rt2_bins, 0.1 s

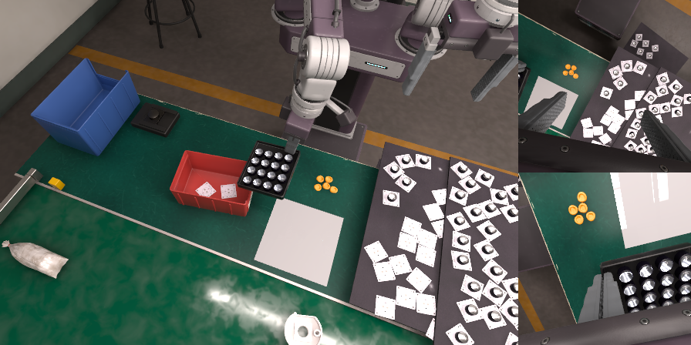R 527 -45 157, 1 -11 -99, 100 0 1, 2. L 456 191 362, 0 0 -100, -26 97 -1, 110. Camera 951 31 766, -47 -17 -87, -36 93 1

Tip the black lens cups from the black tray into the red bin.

0 129 128 129 131 127 114 255 128 128 128 128 128 128 0
